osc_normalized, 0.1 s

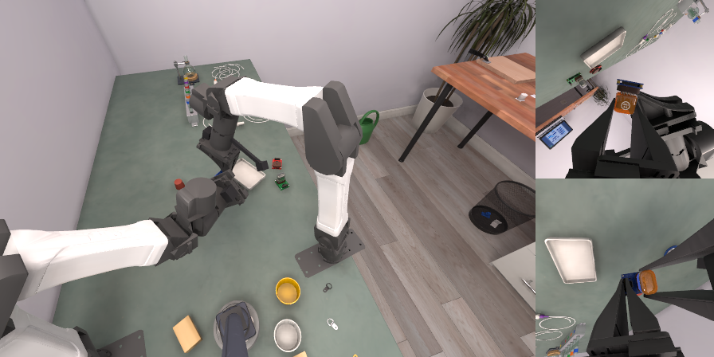R 352 -116 123, 11 28 -95, -64 76 15, 5. L 325 -95 134, 69 -68 -25, 58 31 76, 30. Camera -91 -33 640, 57 -27 -78, -43 -90 0

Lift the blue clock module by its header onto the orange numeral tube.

[0.003, 0.002, 0.000, 0.002, -0.003, -0.001, 1.00, -0.003, -0.004, 0.007, 0.002, 0.004, 0.011, 0.47]
